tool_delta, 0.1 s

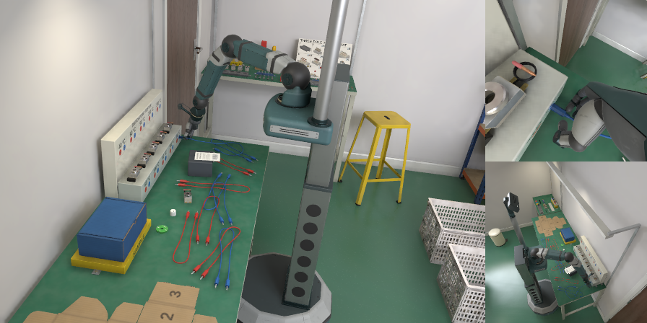R -214 997 2058, -34 84 -43, 10 48 87, 11, tips 17 28 106, 18 65 107, 6 43 73. Base. Camera 1824, 4 47 88, 100 -8 0

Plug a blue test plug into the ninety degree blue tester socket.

R499500500500500500503t500498500i500502500m500501502 B500500500
